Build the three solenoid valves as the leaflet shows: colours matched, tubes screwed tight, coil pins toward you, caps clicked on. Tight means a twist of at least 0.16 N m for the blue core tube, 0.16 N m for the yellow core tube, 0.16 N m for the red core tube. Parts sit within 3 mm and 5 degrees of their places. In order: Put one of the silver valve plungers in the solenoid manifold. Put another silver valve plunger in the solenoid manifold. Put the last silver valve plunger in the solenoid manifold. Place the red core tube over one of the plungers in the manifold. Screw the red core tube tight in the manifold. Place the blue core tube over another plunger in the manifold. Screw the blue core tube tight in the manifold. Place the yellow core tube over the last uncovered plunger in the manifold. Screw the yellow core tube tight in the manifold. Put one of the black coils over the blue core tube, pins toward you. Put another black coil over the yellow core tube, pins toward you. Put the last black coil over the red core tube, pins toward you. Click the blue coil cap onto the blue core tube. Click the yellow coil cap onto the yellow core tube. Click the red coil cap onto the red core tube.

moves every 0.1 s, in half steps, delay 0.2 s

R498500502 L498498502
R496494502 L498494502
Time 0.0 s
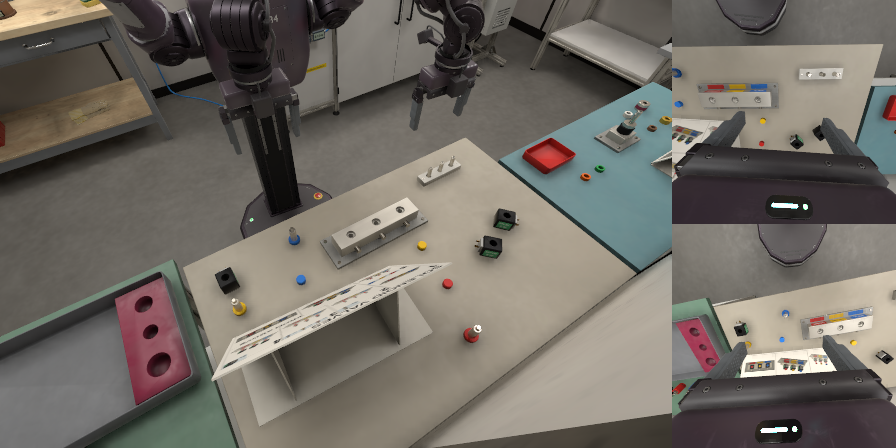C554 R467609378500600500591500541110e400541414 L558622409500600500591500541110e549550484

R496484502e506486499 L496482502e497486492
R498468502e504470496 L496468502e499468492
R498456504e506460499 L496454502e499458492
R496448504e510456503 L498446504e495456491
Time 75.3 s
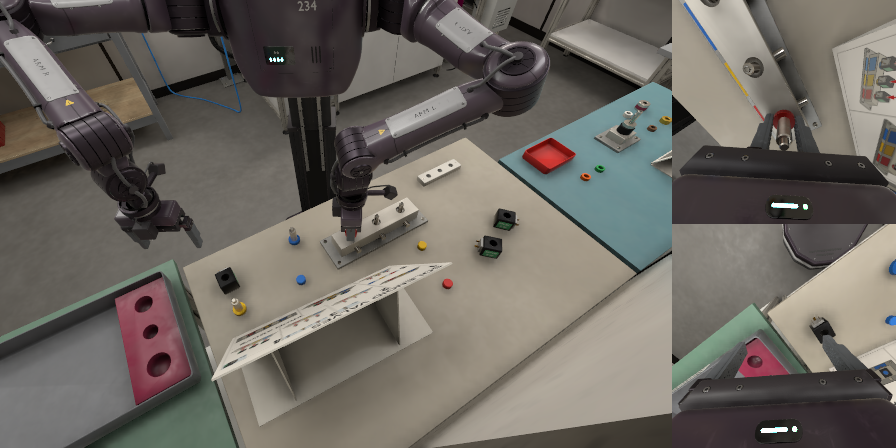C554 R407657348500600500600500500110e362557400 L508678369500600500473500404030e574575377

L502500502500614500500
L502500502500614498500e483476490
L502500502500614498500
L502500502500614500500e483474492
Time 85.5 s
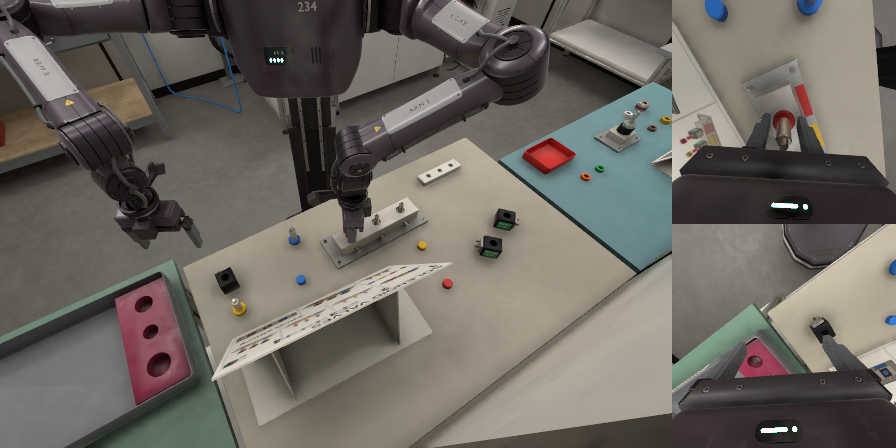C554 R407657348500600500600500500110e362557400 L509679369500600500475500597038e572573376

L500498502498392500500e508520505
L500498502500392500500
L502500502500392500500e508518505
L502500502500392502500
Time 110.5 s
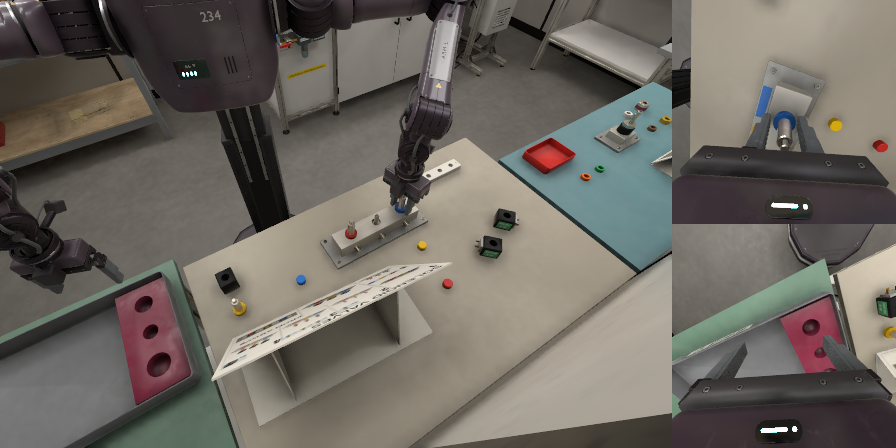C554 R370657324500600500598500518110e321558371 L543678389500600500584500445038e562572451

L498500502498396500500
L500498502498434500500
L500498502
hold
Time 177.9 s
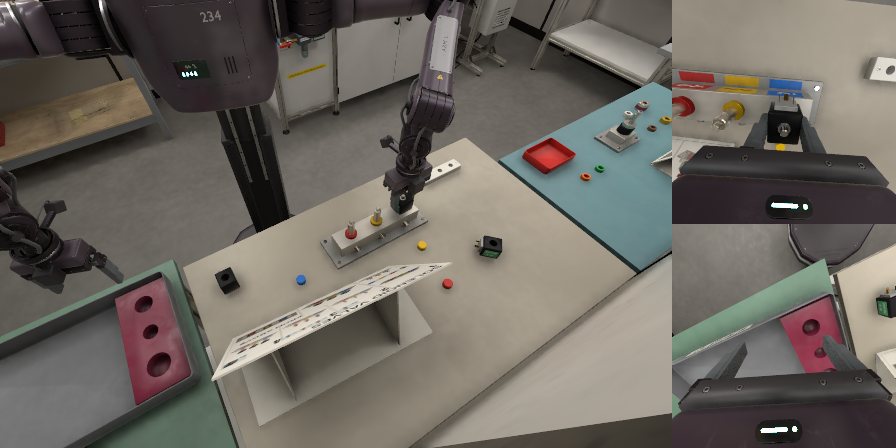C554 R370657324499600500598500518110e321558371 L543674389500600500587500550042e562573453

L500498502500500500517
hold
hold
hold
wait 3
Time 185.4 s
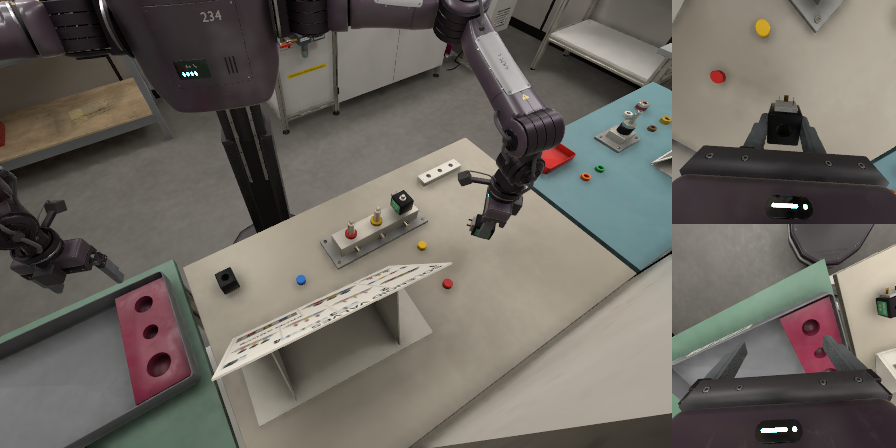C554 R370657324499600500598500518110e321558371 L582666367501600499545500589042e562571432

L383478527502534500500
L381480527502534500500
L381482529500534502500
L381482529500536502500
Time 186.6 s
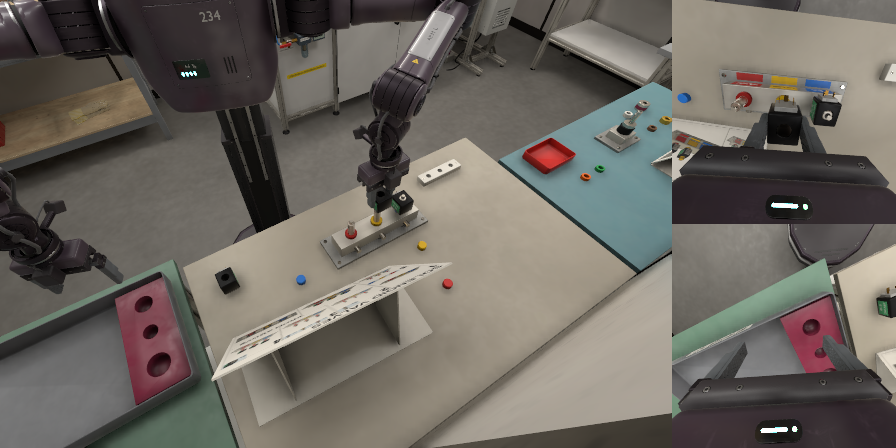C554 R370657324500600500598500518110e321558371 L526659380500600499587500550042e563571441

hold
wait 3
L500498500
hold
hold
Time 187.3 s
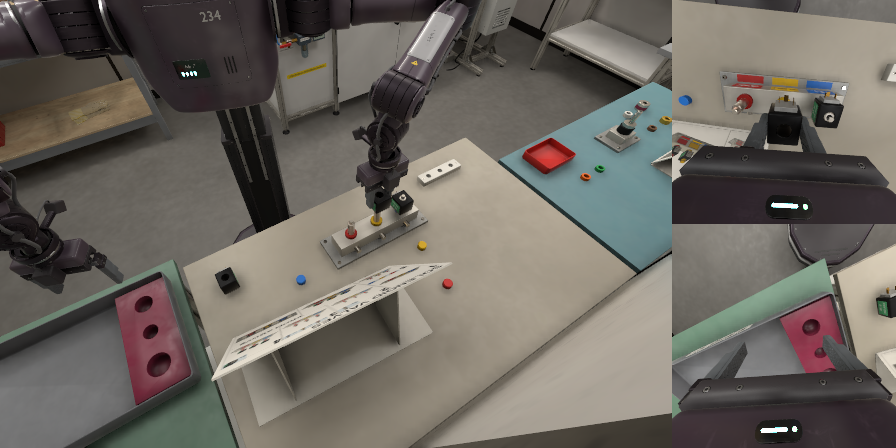C554 R370657324500600500598500518110e321558371 L526659379500600499587500550042e563571440

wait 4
L500500502500500498500
L500502500502498498500
L500510500
L500518502500500500500e501496486
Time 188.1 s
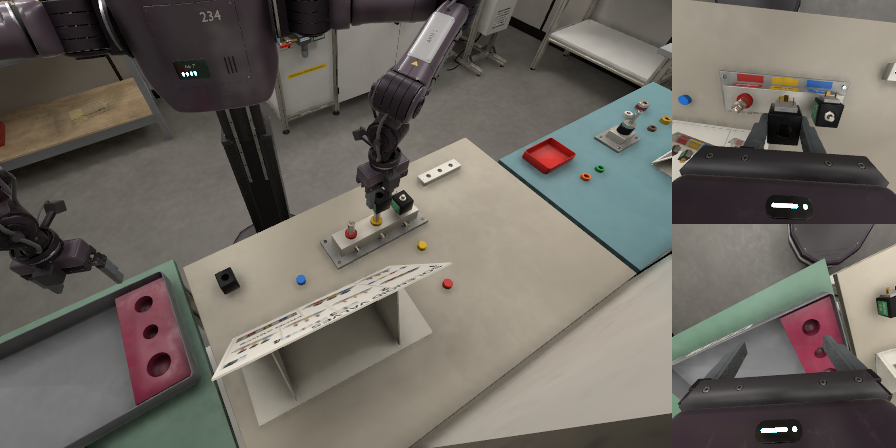C554 R370657324500600500598500518110e321558371 L526660379501600500586500550042e563571439

L500530502
L500538502
L500540504
L500536502
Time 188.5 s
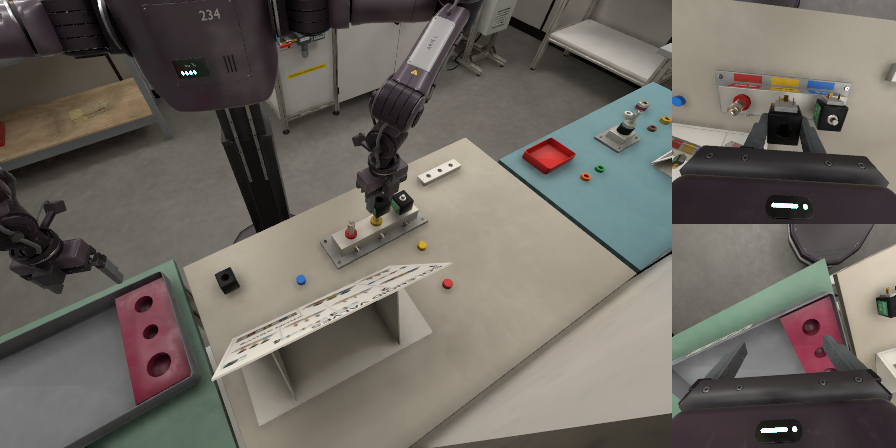C554 R370657324500600500598500518110e321558371 L526665379500600500586499551042e563571437

L500528502
L500518504
L500508504
hold
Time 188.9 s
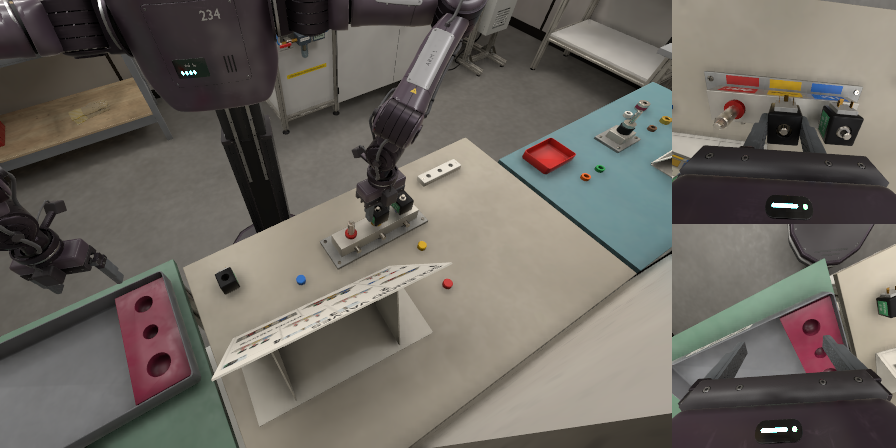C554 R370657324500600500598500518110e321558371 L526674379500600500586500551042e563573435

hold
hold
L500500502500500500517
hold
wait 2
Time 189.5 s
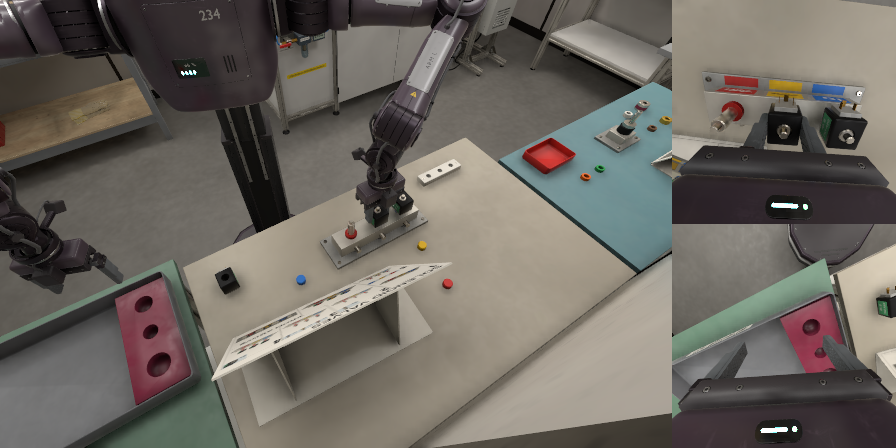C554 R370657324500600500598500518110e321558371 L526674379500600500586500551042e563573435

hold
hold
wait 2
L500480502
L498458502
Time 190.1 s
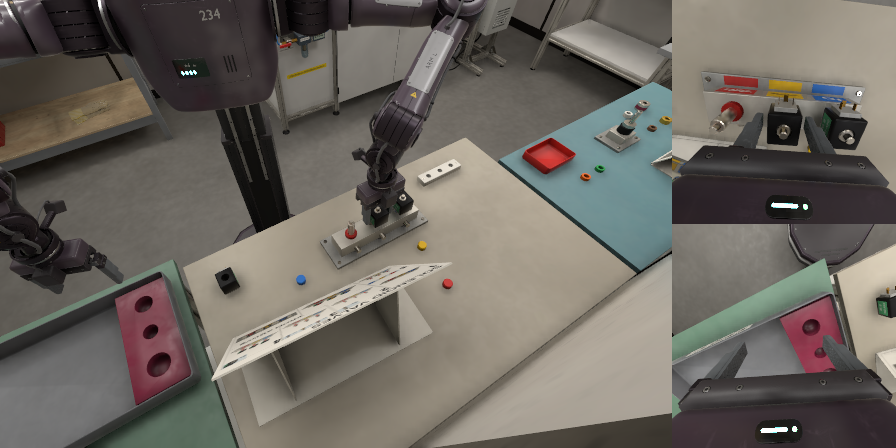C554 R370657324500600500598500518110e321558371 L526674379500600500586500551059e563573435

L496440502500502500500
L492432501500506500500
L480450494500518500500
Re504502496 L463476486502534500500e496486455
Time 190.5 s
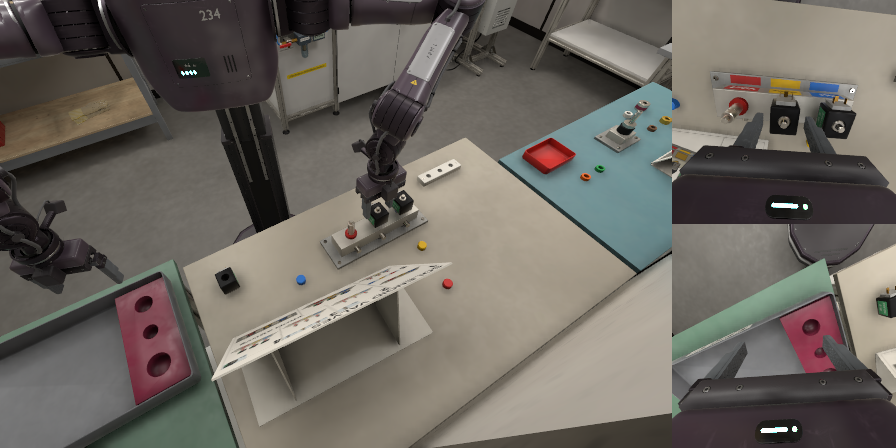C554 R370657324500600500598500518110e321558371 L526664379500600500587500550059e563571438

L442496476502554500500
L425506467500572498500
L409512465500584500500
L403514463500590500500
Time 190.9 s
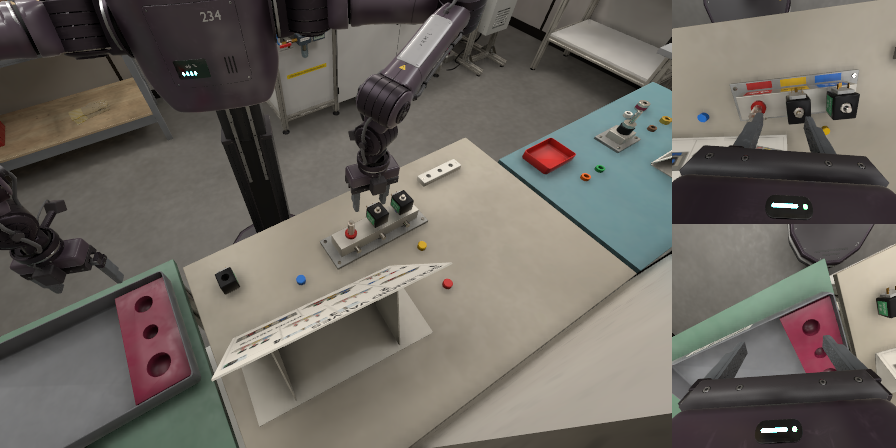C554 R370657324499600500598501518110e321558371 L516660375501600500598499519059e561569424

L401514462500592500500e449496383
L401514462500592500500e438494388
L401514462500592500500e432498397
L401514462502592502500e425496406
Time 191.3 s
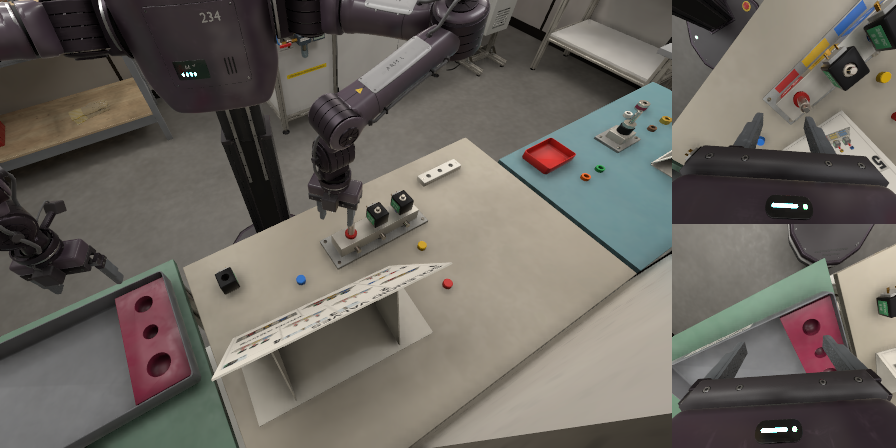C554 R370657324499600500598500518110e321558371 L494663366501600500587499451059e550568398

L403514463500592502500
L401514462500592502500
L401514462500594500500
L403512463500594500500e399494440
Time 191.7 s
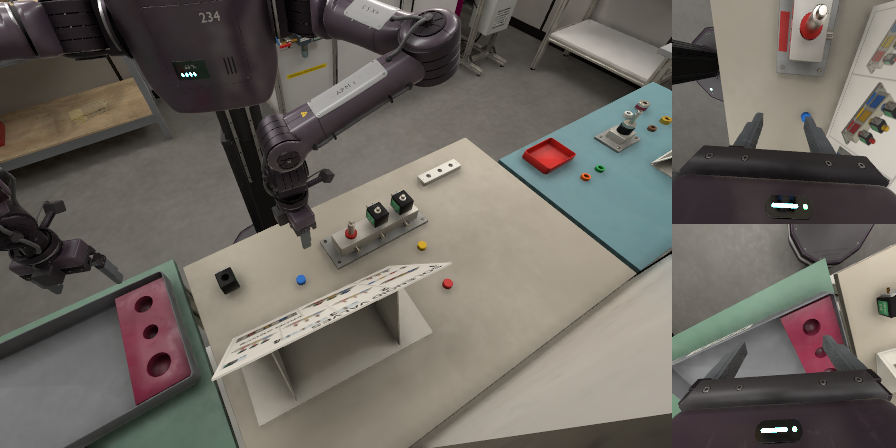C554 R370657324500600500598500518110e321558371 L472667357501600501533500406059e532568379

Re502500496 L403512463500592502500e396492452
L405514461498592502500e397494462
L411514465500590500500
L417512468500582502500
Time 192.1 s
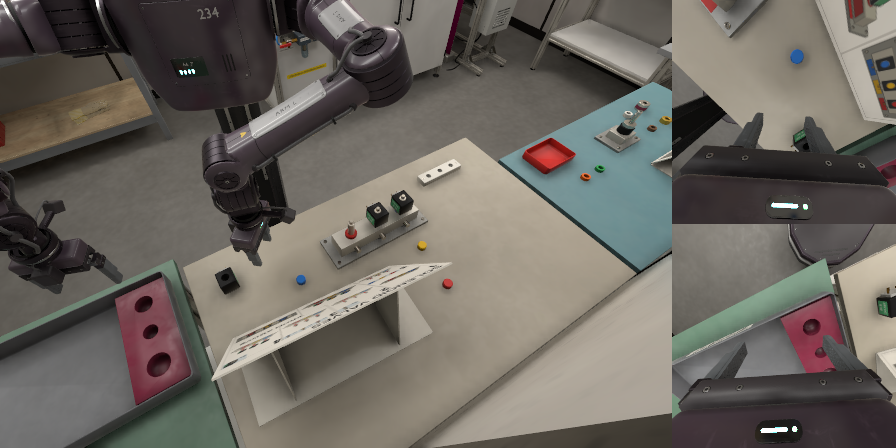C554 R369658324500600500598500518110e321558371 L450670348501600501462501407059e508567368

L434518476498564502500
L456518482498544502500
L479516492500524500500
L492512499500510500500
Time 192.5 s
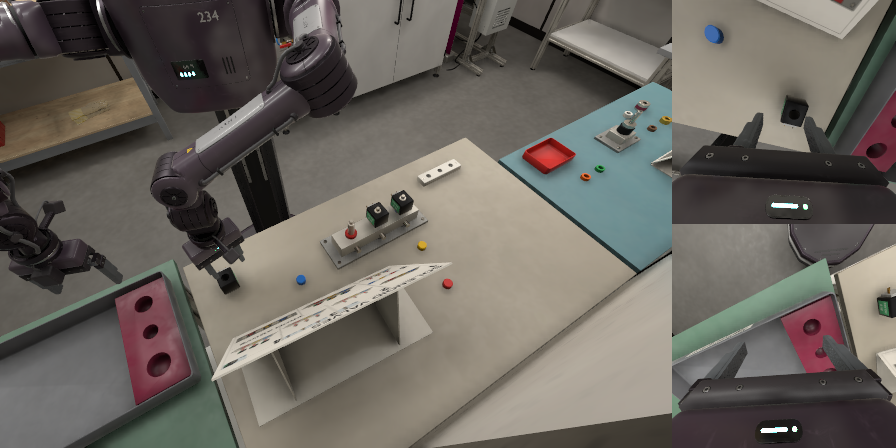C554 R369657324500600500598500518110e321558371 L431674341501600500417501444059e491568365

L500508502
hold
L502500502
hold
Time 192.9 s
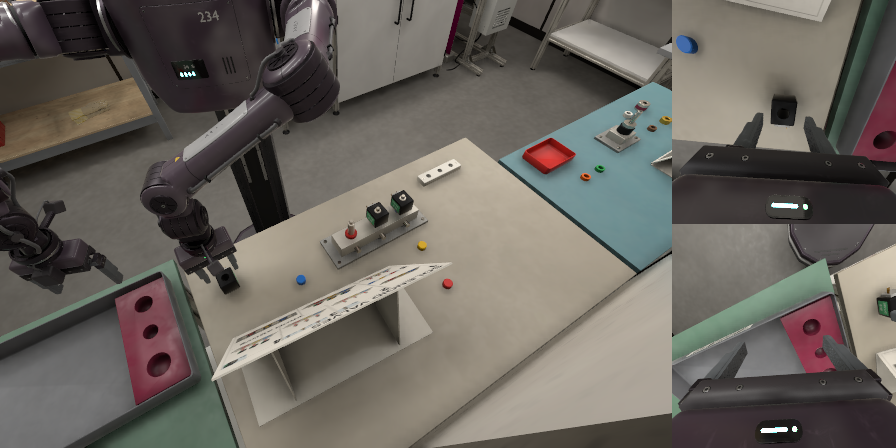C554 R370657324500600500598500518110e321558371 L430677340501600501414501448059e489569365

hold
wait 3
L506498505
hold
hold
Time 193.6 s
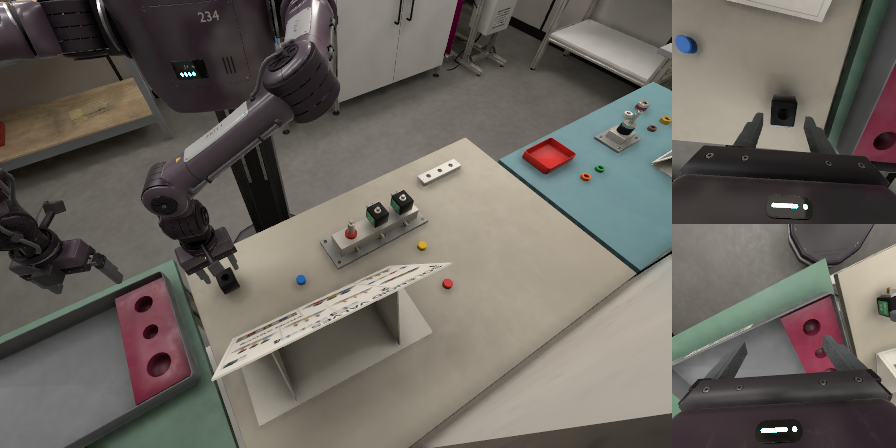C554 R370657324500600500598500518110e321558371 L431677340501600500415501448059e489569365

hold
L502516502500502502500
L502534504
L504546504498500502500
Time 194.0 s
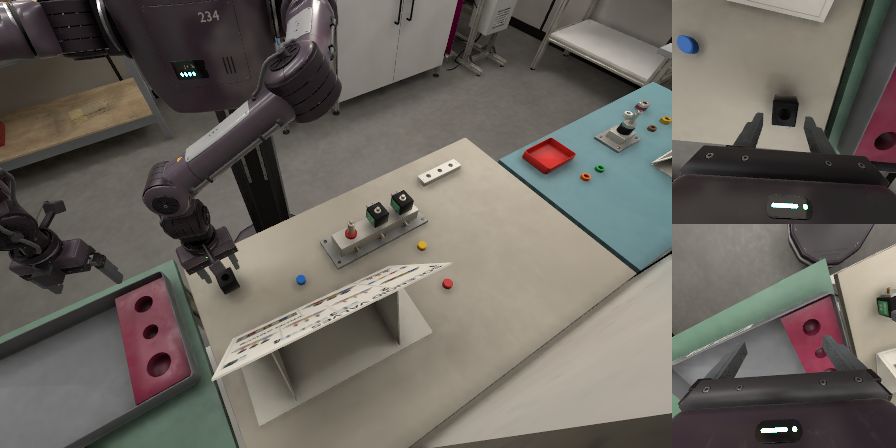C554 R370657324500600500598500518110e321558371 L431679340500600501414501449059e489570365

L504546504
L502534504
L500520502
L500508502
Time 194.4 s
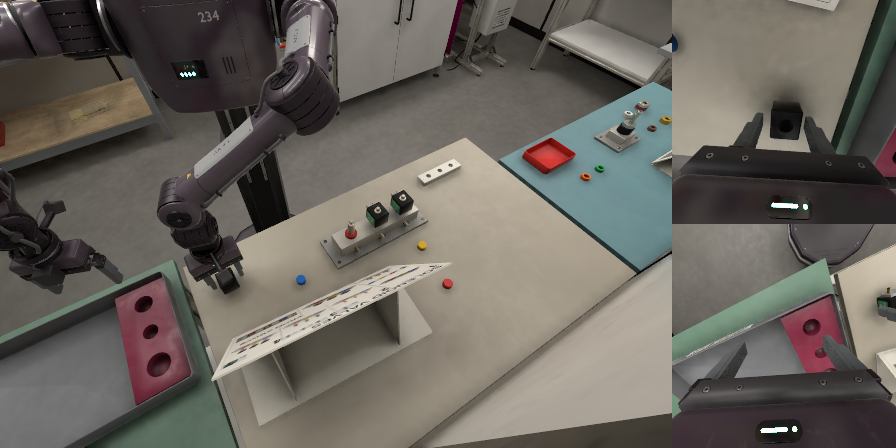C554 R370657324500600500598500518110e321558371 L431688341500600500414500449059e488576365

L502502502
hold
hold
hold
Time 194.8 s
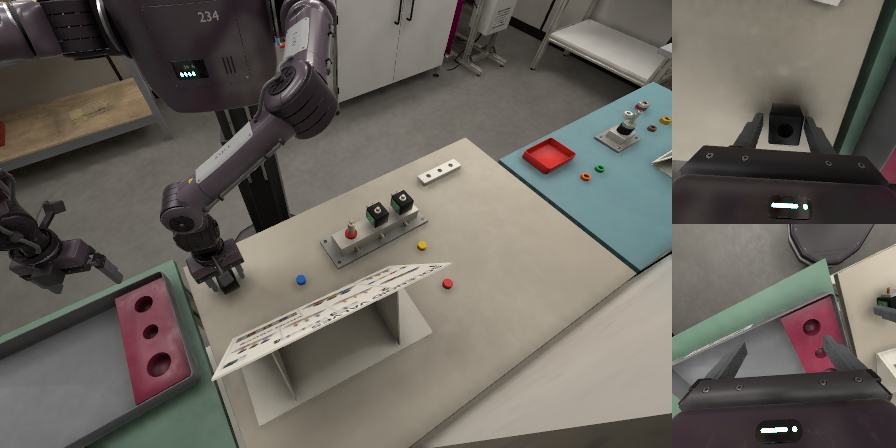C554 R370657324500600500598500518110e321558371 L431689340500600500414500449059e488577365

L502498504500500500460
L502498504500500500460
L500498502500500500460
hold
L502498502500500500460
L504500502500500500490
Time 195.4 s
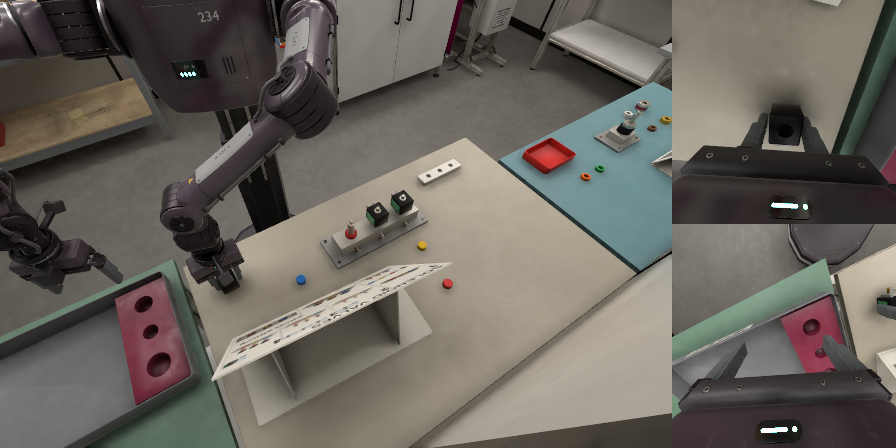C554 R370657324500600500598500518110e321558371 L431689341500600500414500449042e487577365

L502500502500500500490
L502500502500500500490e494496501
hold
hold
hold
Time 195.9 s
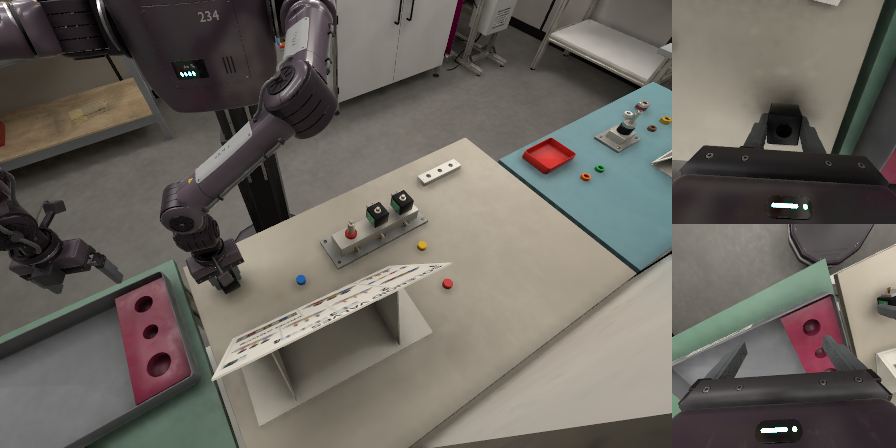C554 R370657324500600500598500518110e321558371 L431689341500600500414500449042e487576365

hold
hold
L504478502
L506456505
L515434508
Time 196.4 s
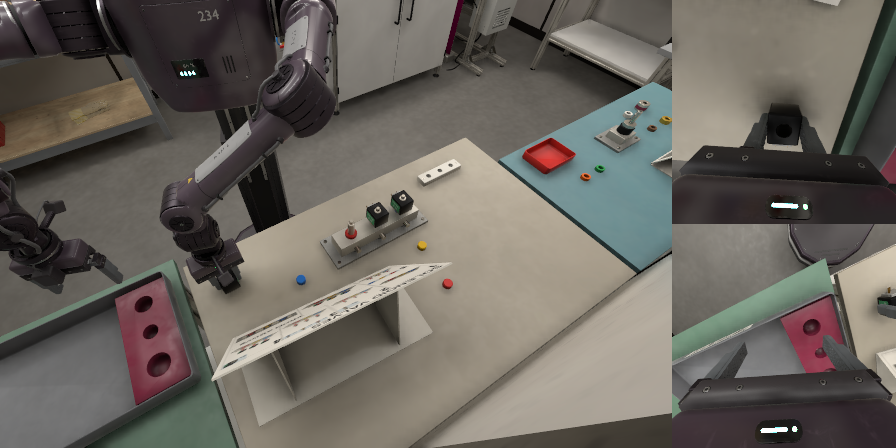C554 R370657324500600500598500518110e321558371 L431687341500600500414500449042e488575365

L531422513
L554424521
L575436531e577450515
L595454537e588454527
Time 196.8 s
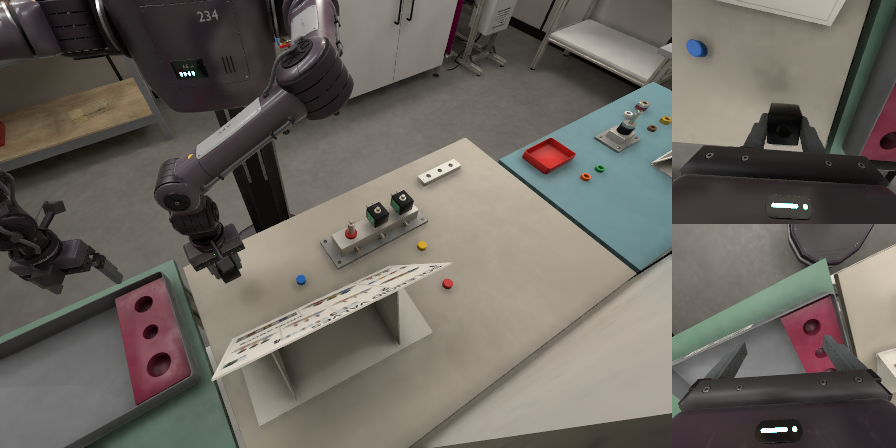C554 R369657324500600500598500518110e321558371 L438672343500600499414500449042e498565366

L609468541
L614476543502502500500
L616478543
L618482546e594478565
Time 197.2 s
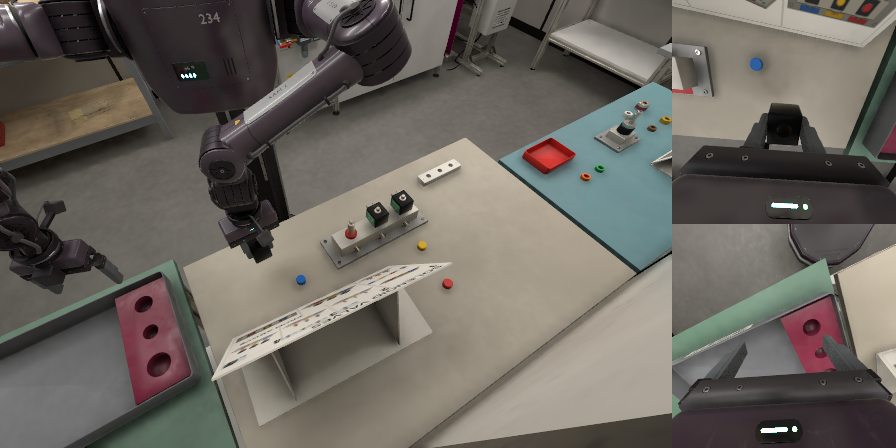C554 R370657324500600500598500518110e321558372 L464664352499600500414499449042e521556374

L616482545e589480575
L616482545e592492589
L614484545e593526601
L607486540e584540607
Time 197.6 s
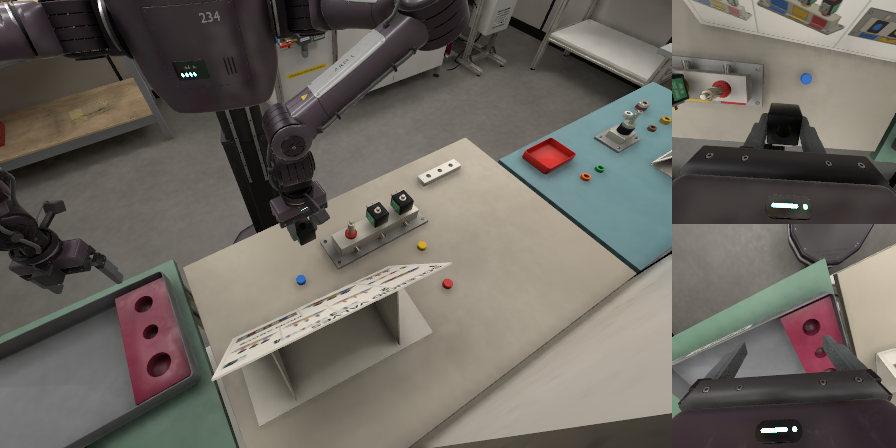C554 R370657324500600500598500518110e321558371 L487660361499600500414499449042e543552392

L593488535
L566494526
L539502516500502498500
L517504508
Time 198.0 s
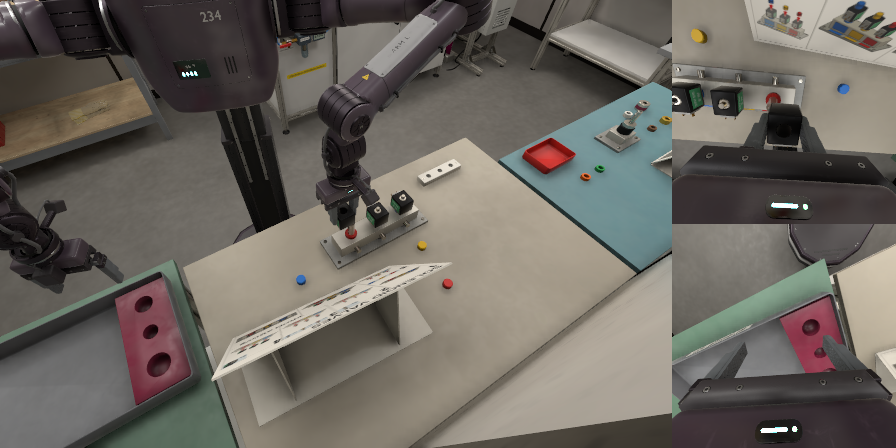C554 R370657325499600500598500518110e321558371 L507658368499600500414499449042e557559413

L504502502
hold
hold
L502498502
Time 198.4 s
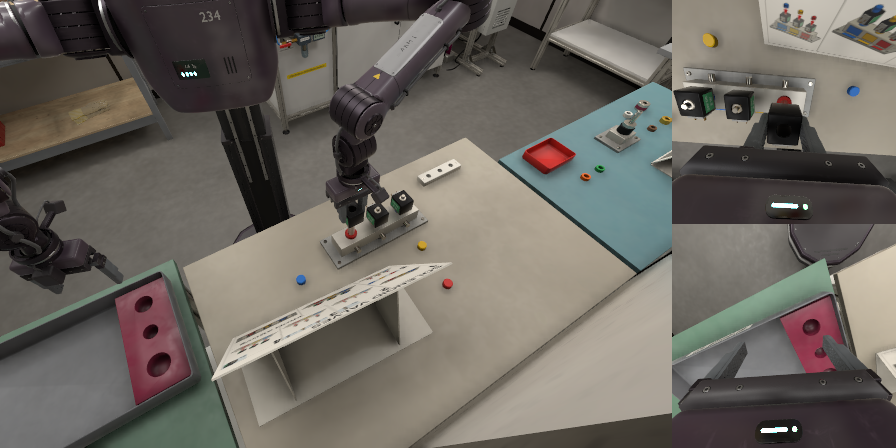C554 R370657324500600500598500518110e321558371 L509659369500600500413500450042e558560415

hold
hold
hold
hold
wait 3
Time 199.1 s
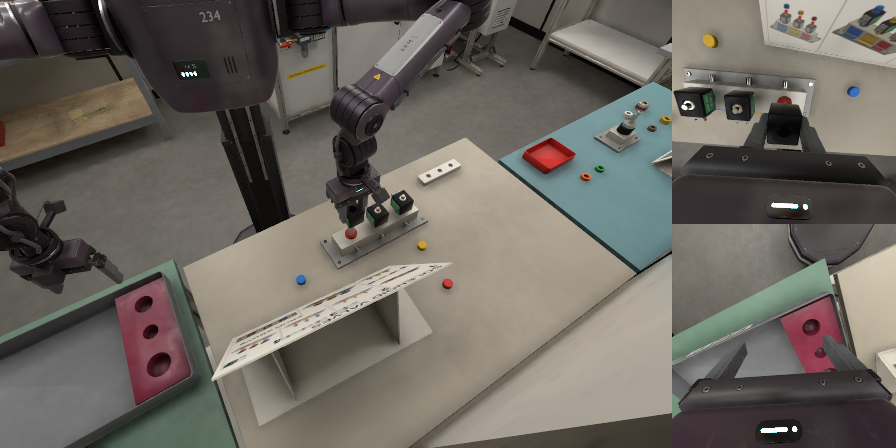C554 R370657324500600500598500518110e321558371 L509659369500600500413500450042e558560415

L498498502
hold
L498498502
hold
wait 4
